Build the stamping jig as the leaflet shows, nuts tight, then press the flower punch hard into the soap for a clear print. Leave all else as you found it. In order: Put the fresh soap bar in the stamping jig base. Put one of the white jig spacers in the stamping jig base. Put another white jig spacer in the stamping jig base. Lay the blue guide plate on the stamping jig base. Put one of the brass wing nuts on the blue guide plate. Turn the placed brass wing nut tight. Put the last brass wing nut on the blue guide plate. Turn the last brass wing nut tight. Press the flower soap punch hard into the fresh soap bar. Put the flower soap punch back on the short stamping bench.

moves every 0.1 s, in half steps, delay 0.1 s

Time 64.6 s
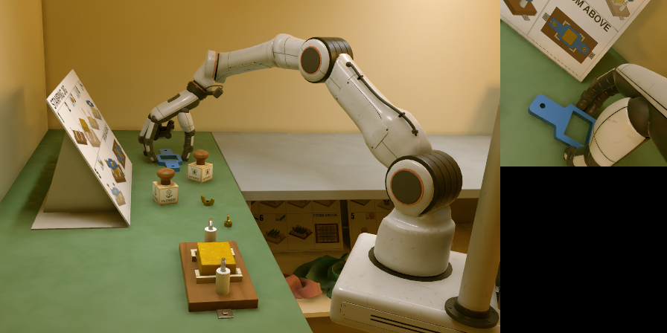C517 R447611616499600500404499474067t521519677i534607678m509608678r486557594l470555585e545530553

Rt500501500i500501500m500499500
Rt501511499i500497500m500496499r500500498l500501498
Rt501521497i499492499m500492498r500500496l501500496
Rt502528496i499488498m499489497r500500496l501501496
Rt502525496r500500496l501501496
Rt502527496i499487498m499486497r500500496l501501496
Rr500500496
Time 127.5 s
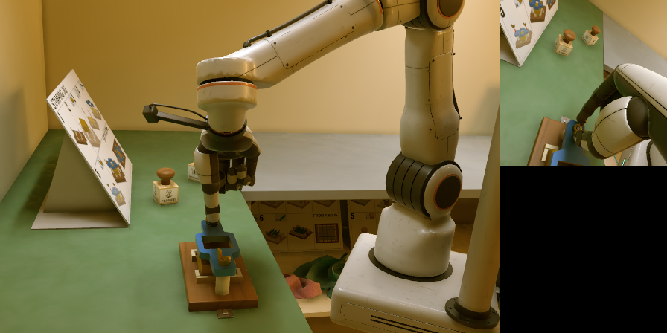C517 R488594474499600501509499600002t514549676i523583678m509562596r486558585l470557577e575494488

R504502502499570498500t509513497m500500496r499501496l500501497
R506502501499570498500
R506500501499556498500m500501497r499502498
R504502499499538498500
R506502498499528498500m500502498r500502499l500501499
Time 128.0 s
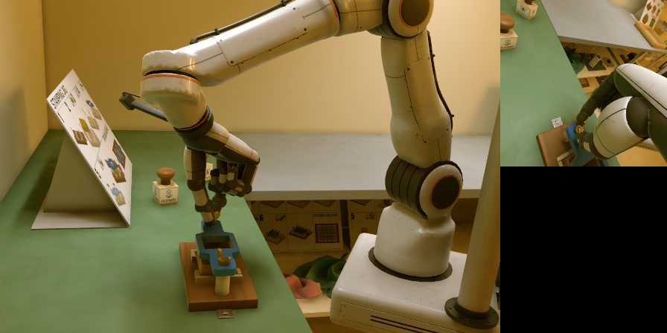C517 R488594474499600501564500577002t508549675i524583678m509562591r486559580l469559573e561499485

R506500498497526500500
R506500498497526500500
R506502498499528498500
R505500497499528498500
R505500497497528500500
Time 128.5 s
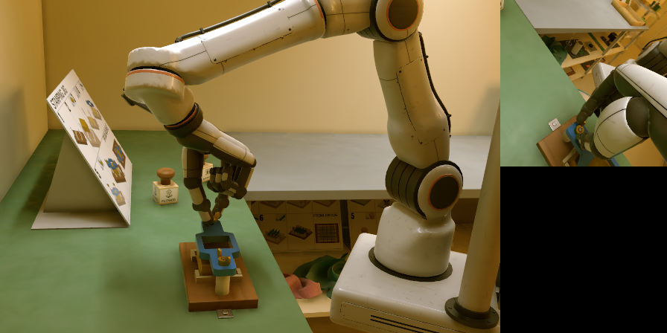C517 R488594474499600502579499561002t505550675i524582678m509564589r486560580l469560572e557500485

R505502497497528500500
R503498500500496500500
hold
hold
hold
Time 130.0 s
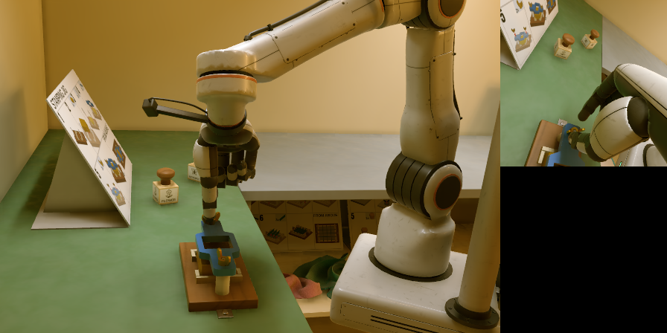C517 R488589474500600502499498600012t523543677i522589678m509562601r486557593l470555584e577494490

Rt499501500m500500503
Rt499501500
hold
R501498502m499500501
Rt499494501i500508502m499500506
Rt499476503i502524503m498506531
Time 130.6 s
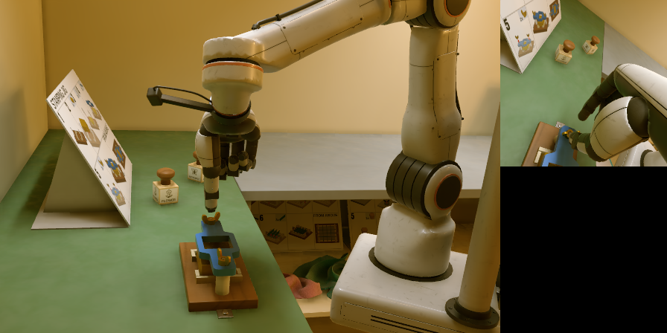C517 R488586474499600502497498600011t522544677i522590678m508562605r486557594l470555585e580493491

Rt500460502i505540502m497539561
Rt500450498i510546498m499572563
Rt501463496i507530497m501571539
Rt500479496i507518496m502548512
Rm502523500
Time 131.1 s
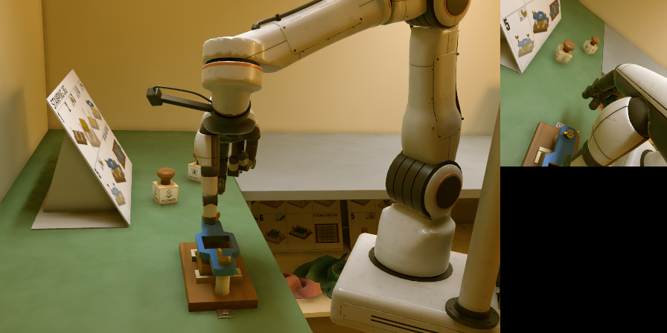C517 R488586474499600502497498600129t521487676i531643679m507633678r486557594l470555585e580493491

Rm501511499
R501496504t500504501i500496501m501498499
R495480513500492500500t500509501i500489501m500489500
R490462527500484500500t500512501i500486501m500488500
R484450540500478500500t500513500i500489499m500488500
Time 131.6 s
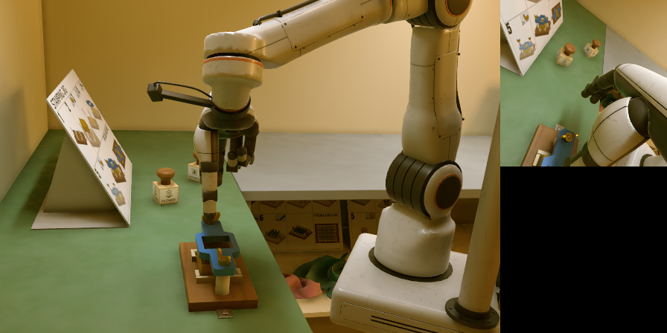C517 R487584476499600502492498600127t521491677i534639679m509640678r486557594l470555585e581493492

R480448551500474500500t500512500i500490500m500488500
R477450558500472500500t500512500i500489500m500488500
R475452562500472500500t500513500i500487500m500488500
R473454563500472500500t500512500i500489500m500488500
R473458563501474502500t500511500i500489500m500488500
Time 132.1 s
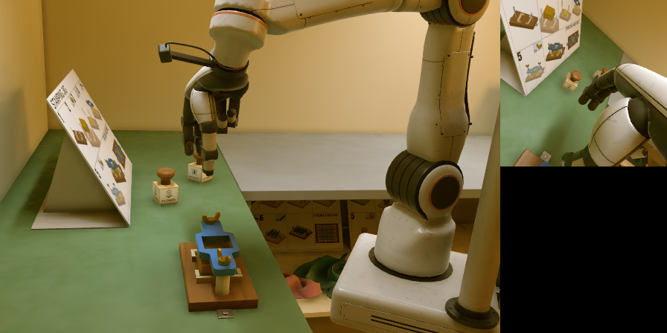C517 R481570490500600501467499595089t521511677i534620678m509621678r486557594l470555585e590492498

R473460566501474502500t500510500i500488500m500488500
R473464566500474503500t500510500i500489500m500490500
R471468567500472503500t500509500i500495500m500495500
R471472570501472502500t500499500m500499500
R469478571502474503500t500504499i500496499m500496499r500501498l500500498
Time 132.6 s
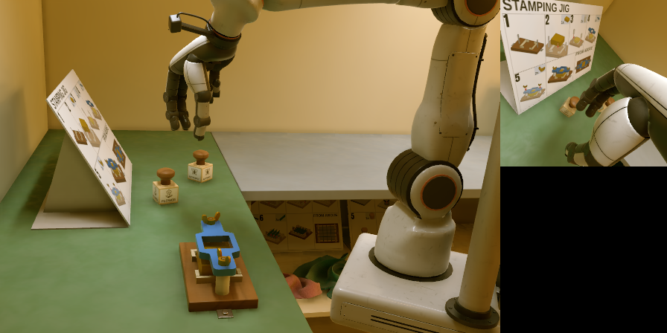C517 R472561508501600500444501583059t521526677i534606678m509606678r486557594l470555585e597492499

R469486573502474503500t500502500i500499500m500499500r499500500l500501500
R470496572501474502500t500504500i500498500m500498500l500500499
R470506572500472503500t500500501i500501500m500501500r500500501l500500501
R471522567500474503500t500500501m500501500
R473540563500474503500i500501500
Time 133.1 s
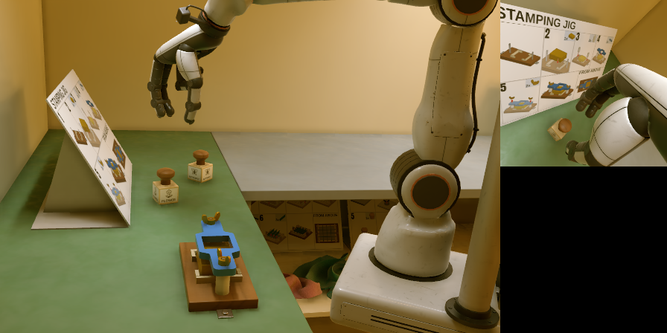C517 R464559527501600500424501565056t521527677i534604678m509605678r486557593l469556584e595492498

R478556552502474503500
R484566540502474503500t500500499
R490572527500474503500
R494576519500474503500
R496568512500478503500
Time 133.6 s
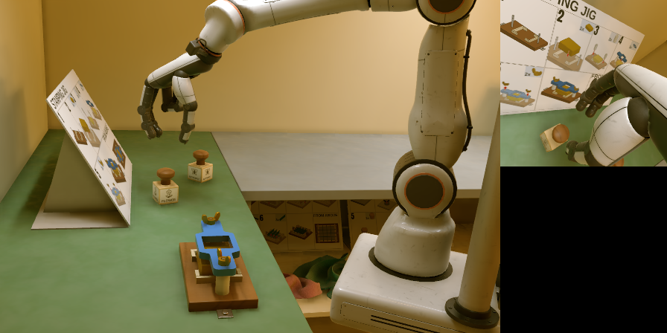C517 R458576538501600500410501543056t521528676i534605678m509605678r486557594l469556585e588492500

R500556507500482503500
R501540502500486503500
R503528500500492500500
R502514499500496500500
R502504499
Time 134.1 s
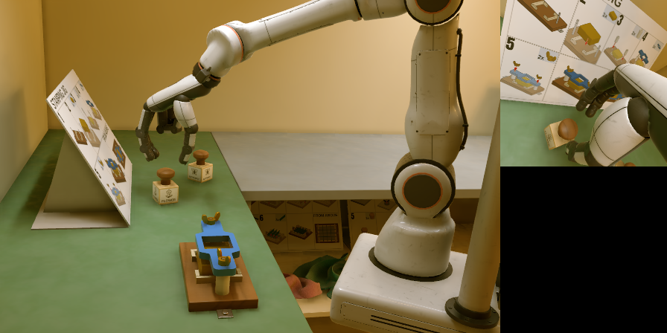C517 R458588540501600500405501530057t521527676i534605678m509605678r486557594l469556585e583493501

hold
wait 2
R502500499
R503500498
hold
R502498499
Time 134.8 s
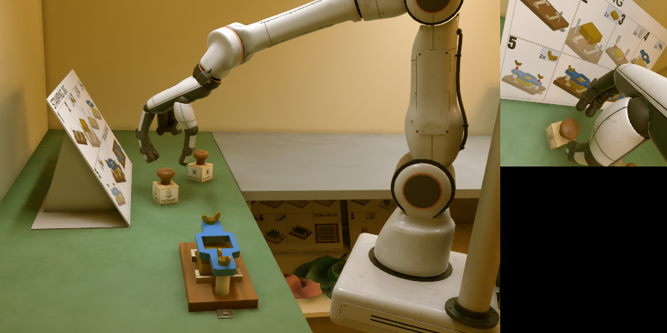C517 R458588539500600500405500530057t521527676i534605678m509605678r486557594l469556585e583493501

hold
hold
R502514496
R501528492498502501500
R501540494
R502542499
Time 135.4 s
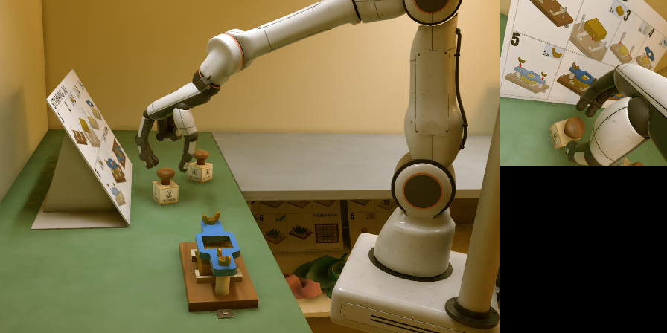C517 R458592538500600500405500531057t521527676i534605678m509605678r486557594l469556585e583493502

R503536500
R501522502
R503508500
R503502500
hold
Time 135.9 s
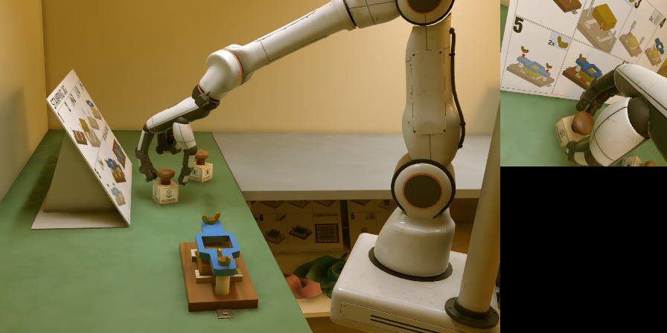C517 R458600538500600499405500531057t521527676i534605678m509605678r486557594l469556585e580493503

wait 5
Rt500504500i500495500m500496500
hold
Rt500504500i500495500m500495500
Rt500503500i500495500m500496500
Rt500503500i500495500m500496500
Rt500503500i500495500m500496500
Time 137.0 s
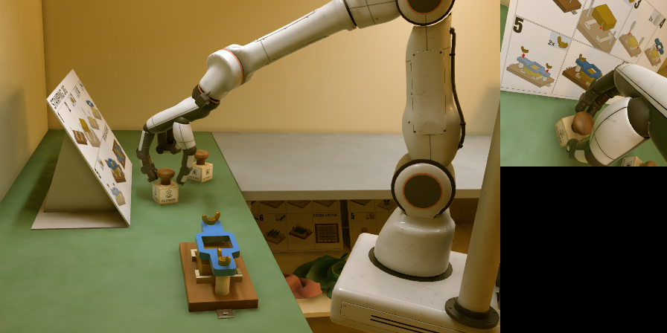C517 R458599538500600500405500531047t522532676i534599678m509600678r486557594l469556585e580493503

Rt500503500i500495500m500496500
Rt500503500i500495500m500496500
Rt500504500i500495500m500496500
Rt499504500i500495500m500496500
Rt499504500i500495500m500496500
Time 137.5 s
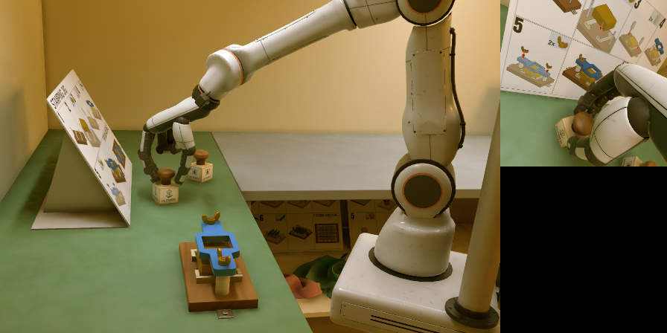C517 R458599538500600500405500531035t522536676i534591678m509594678r486557594l469556585e580493503

Rt500504500i500495500m500496500
Rt500504500i500495500m500495500
Rt500501500i500499500m501500500
Rt501513497i499494498m500495498r500500498l501500498
Rt503527491i497488495m499489494r500500496l501501496
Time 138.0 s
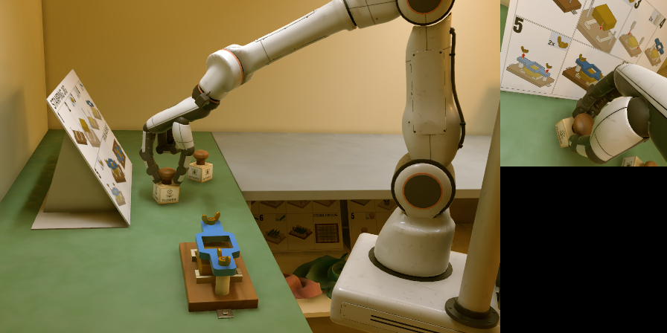C517 R458599538500600500405500531027t521539677i534586678m509590678r486557594l470556585e580493503

Rt504536487i497483493m499483492r500500496
Rt503532488r500500496l501501496
Rt503532489i497482494m500483493r500500496l501501497
Rr500500496l501501497
Rr500501496l500501497
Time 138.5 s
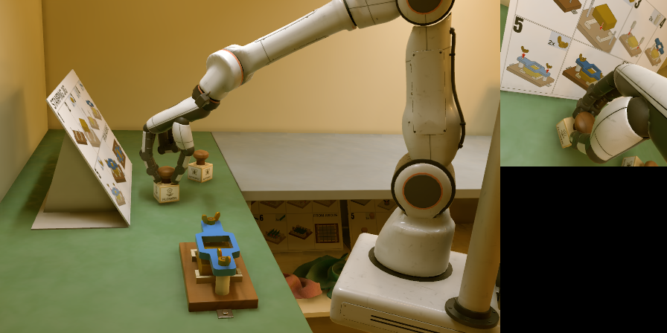C517 R458600538500600500405500531020t522545675i534584677m509588677r486557587l470557579e580493503

hold
Rr500501496l500501497
R503488498
R505474494r499501497l500501497
R509460479501502502500
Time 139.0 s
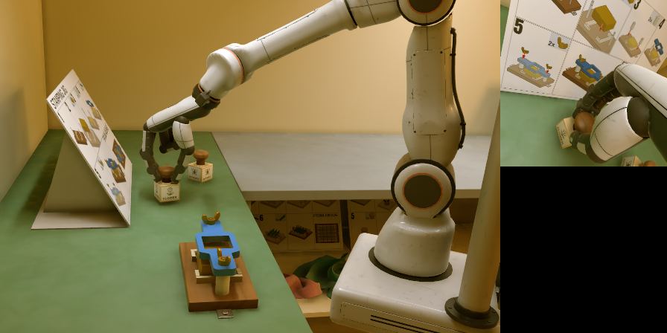C517 R458597538500600500405500531020t522545675i534584677m509588677r486558582l470559574e581493502

R517456459500504500500r499502498l500501498
R528452439500506500500
R534448423500508500500
R537448413500508500500i497483494r500502499
R537452410499508498500
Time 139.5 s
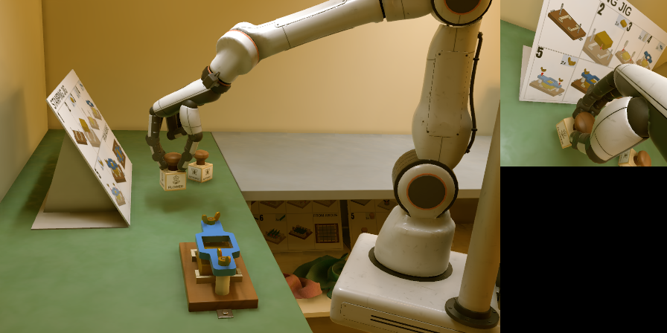C517 R464586523499600500407499536020t522545675i534584677m509588677r486560580l469560572e593492498

R539456406499508498500
R541458405499508498500
R541460405498508497500
R538466405498508497500
R538470405498508497500
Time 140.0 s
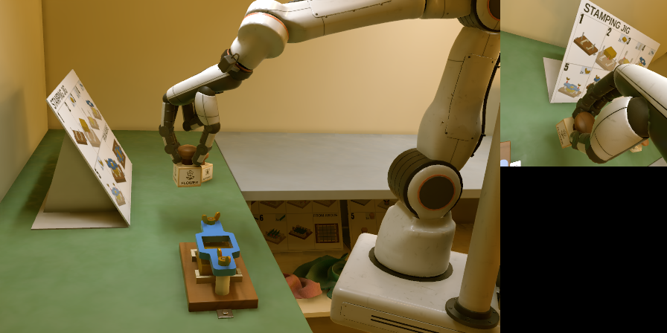C517 R475574498498600501410498544020t522545675i534584677m509588677r486561579l469560572e608494500

R540472404498506497500
R542476400496506498500
R540486401496508498500
R540498401498508497500
R542512400498508497500
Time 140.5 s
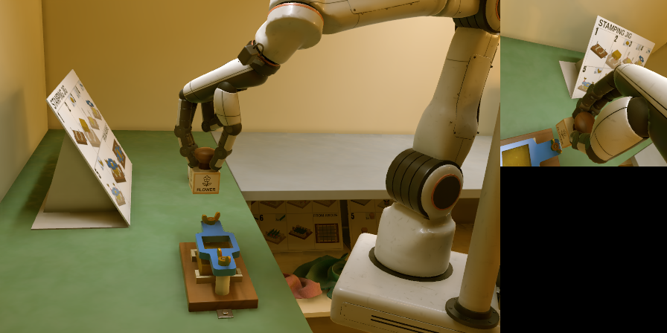C517 R487569468497600501414497552020t522545675i534584677m509588677r486561579l469560572e608494508

R535530414498506497500
R525546441497504495500
R514550468497504495500
R507542485
R504526495499502498500
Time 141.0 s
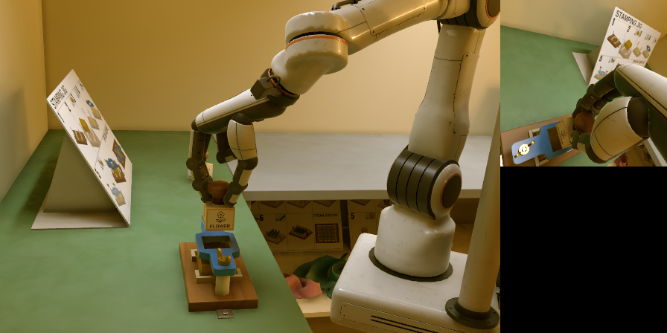C517 R493578454499600500417499556020t522545675i534584677m509588677r486561579l469560572e601493506

hold
R501500502
hold
hold
R501500502497498500500
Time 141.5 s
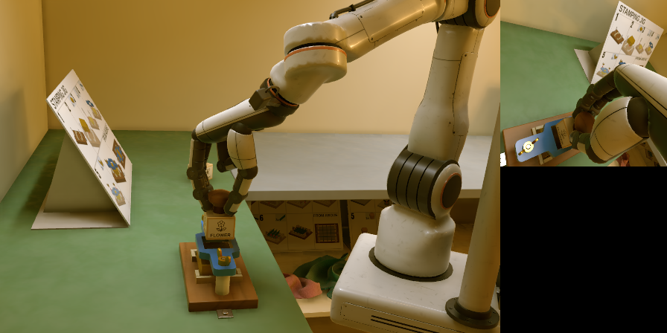C517 R493581454499600500418499557020t522545675i534584677m509588677r486561579l469560572e600493505

R501504502496498501500
R501508502496498501500
R500510500
R500510500498498501500
R500510500
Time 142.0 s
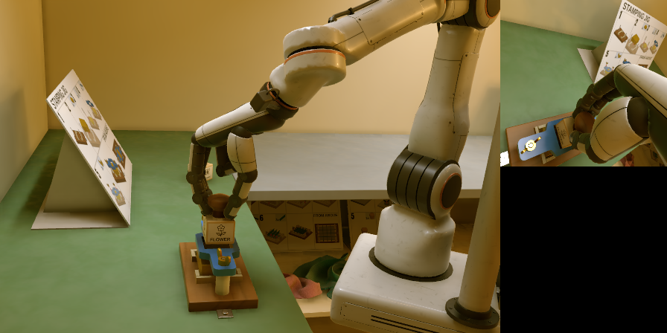C517 R493583453499600497417501555020t522545675i534584677m509588677r486561579l469560572e601493505

R501510502
R502510503
R501510502
R501510502t502531489
R501510502
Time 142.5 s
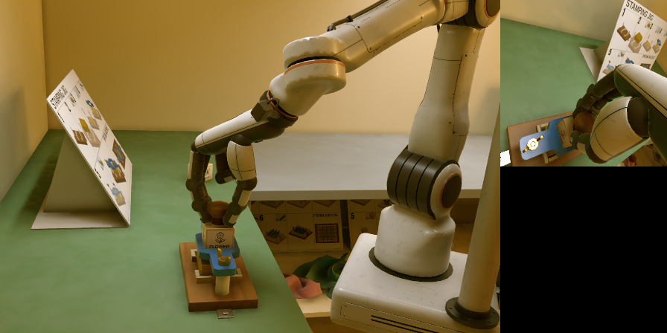C517 R493586453499600497416500555020t522545675i534584677m509588677r486561579l469560572e600493505

R501510502
R501506502
R501502502
hold
hold
R502506503
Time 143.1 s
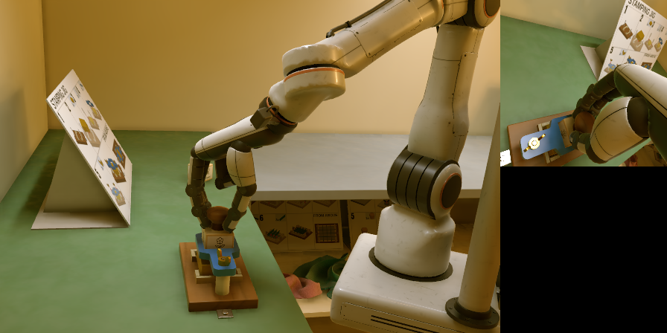C517 R493588453498600497416500555020t522545675i534584677m509588677r486561579l469560572e600493505

R502514503
R502520503
R503528505
R505536507t503532488m499485493
R505544507
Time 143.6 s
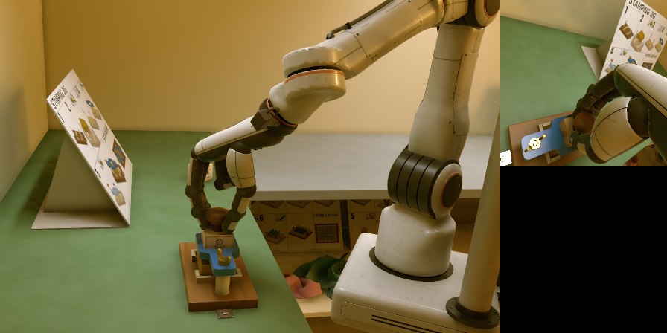C517 R492589453498600497416500554019t522545675i534584677m509587677r486561579l469560572e599493504

R505548507
R505552507
hold
R507552507
hold
hold
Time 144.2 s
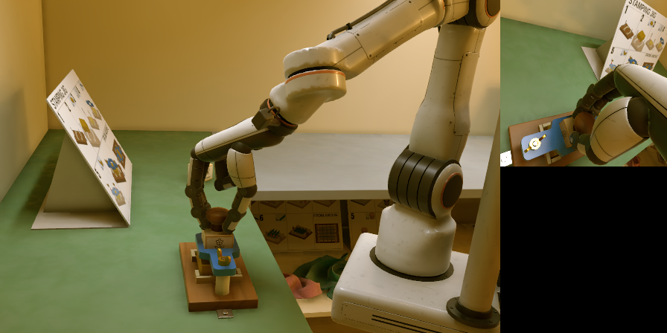C517 R492589453497600496416500554019t521544675i534583677m509587676r486561579l469560572e600493504

hold
R505524504
R504496502
R502476503
R502456503
R500438507500498500500
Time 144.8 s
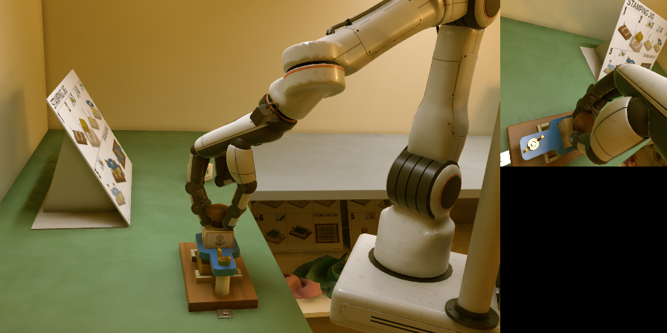C517 R492586453498600497416500555019t522545675i534584677m509587677r486561579l469560572e600493505

R496430515500496500500
R483432541499494498500
R472442571499492498500
R464466591500492500500
R461486598501492502500
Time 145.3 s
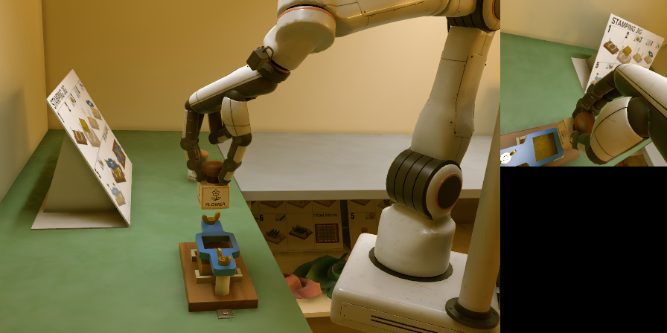C517 R487569467500600496413502549019t522545675i534584677m509587677r486561579l469560572e609494507

R461506601501492502500
R459516602501494502500
R461524601501494502500
R461528598502492503500
R461532598502492503500
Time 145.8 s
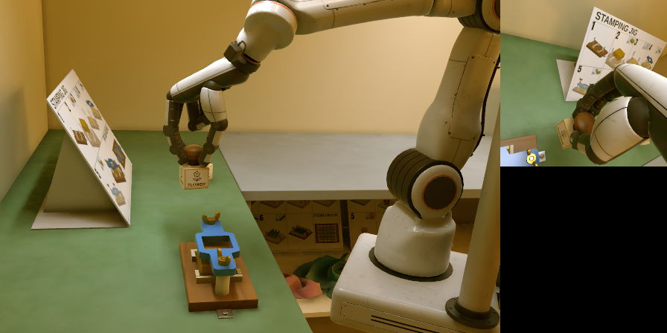C517 R477572491501600496410502543019t522545675i534584677m509587677r486561579l469560572e610494502

R463536597504494502500
R463540597504494502500
R463542597501494502500
R464544591501494502500
R464546591502492503500
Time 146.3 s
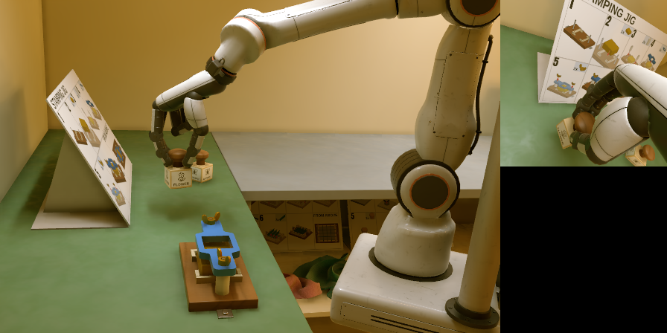C517 R466583517501600496407503536019t522545675i534584677m509587677r486561579l469560572e599492497

R468548583502494503500
R473546573502496503500
R480542555501496502500
R484536540501496502500
R492530523
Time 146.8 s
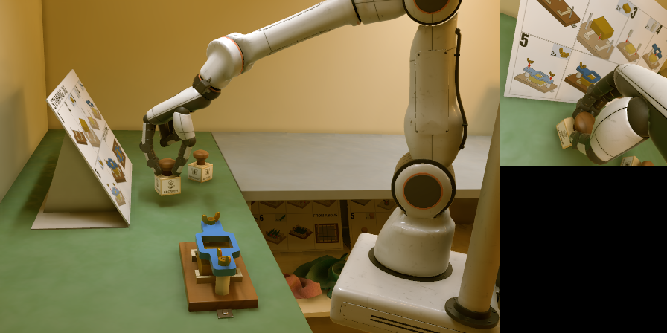C517 R458595536501600496405502530019t522545675i534584677m509587677r486561579l469560572e583493501

R499528508
R503520500
R502514499501500502500
hold
hold
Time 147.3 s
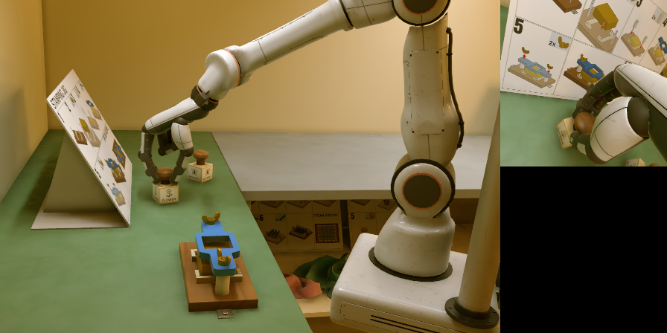C517 R457600538500600497404501529019t522545675i534584677m509587677r486561579l469560572e578493503

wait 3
R502500499
hold
hold
Rt502524492i497488496m499488495
Rt501508498i499496499m500496499
Rt500499500i500501500m500501500
R503502500t500499500
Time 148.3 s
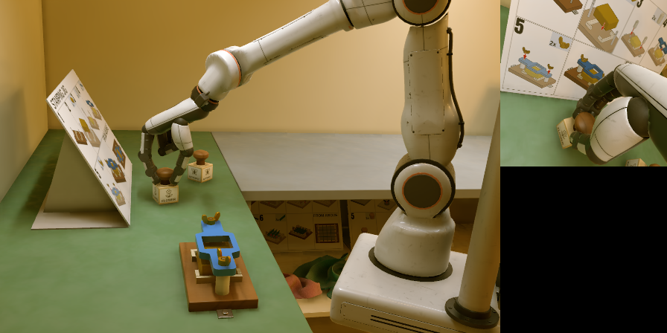C517 R457600538500600497404501529020t521544675i533584677m509587677r486561579l469560572e579493503

Rt500499500i500503500m500502500
Rt500499499i500503500m500503500
Rt500495500i500509501m500507501r500499502l500499502
Rt500487501i501519501m500515501r500500505
Rt500484501i501525501m500521501r500499506l501497507
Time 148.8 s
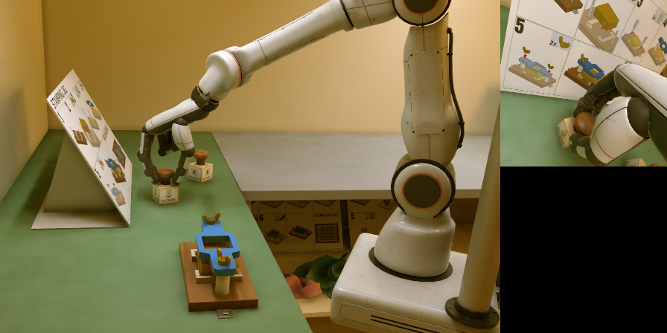C517 R457600538500600497404501529030t521539675i533588677m509592677r486561581l469559573e579493503

Rt500489501i500525500m500521501r500495506l502496506
Rt500496501i499507500m500516501r500496506l501498507
Ri499497501r500500505l500499505
R500496500m500500501r500501505l500501504
R500482500i500496500m500493500r500500503l500500503
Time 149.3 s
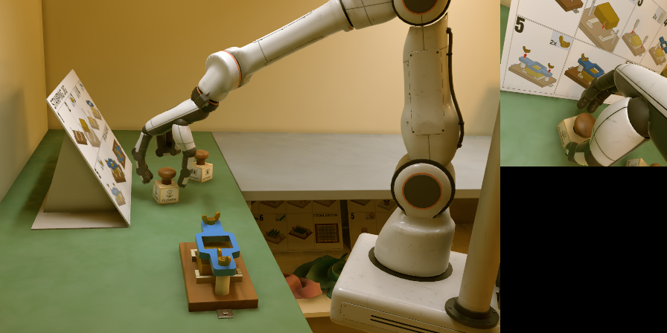C517 R457601538500600497404501529065t521526677i533609678m509616678r486558590l469556582e578493503

R503468500m500491500r500499502l501500502
R503452500r500500502
R503440500r500500501
R513430498m500499500
R527424493
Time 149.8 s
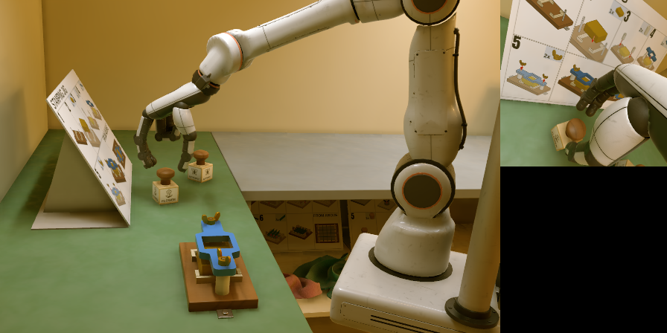C517 R457590538500600497404501529059t521526677i533606678m509607678r486557594l470556585e582493502

R541426488
R548432485
R547446487
R539456490
R527470493
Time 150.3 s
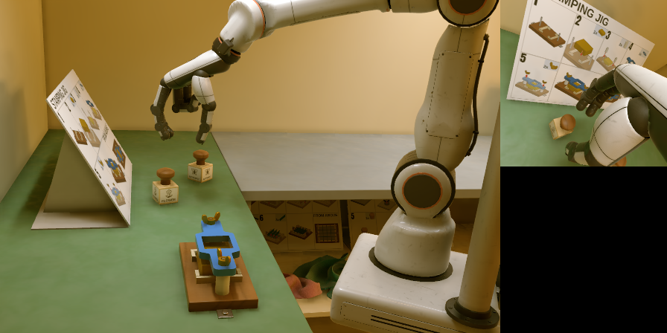C517 R468572535499600497404500529059t521527677i533606678m509607678r486557594l470556585e596492497

R519478496
R510488498
hold
hold
hold
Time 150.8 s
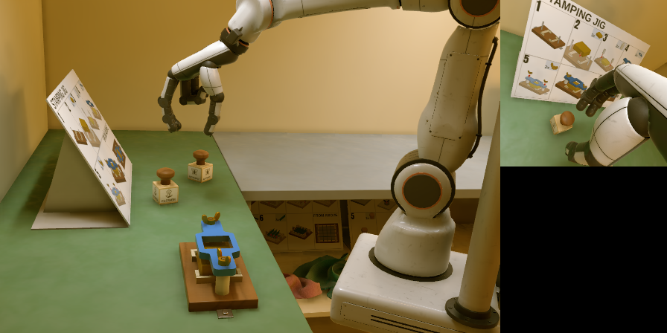C517 R471568534500600497404501529059t521527677i533606678m509607678r486557594l470556585e601493495

R501500502
hold
hold
hold
hold
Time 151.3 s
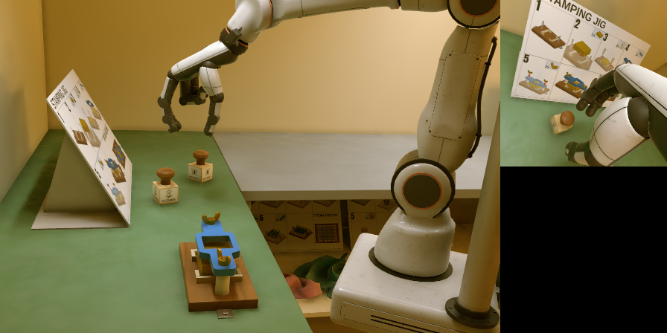C517 R471568534500600497404501529059t521527677i533606678m509607678r486557594l470556585e601493495

hold
hold
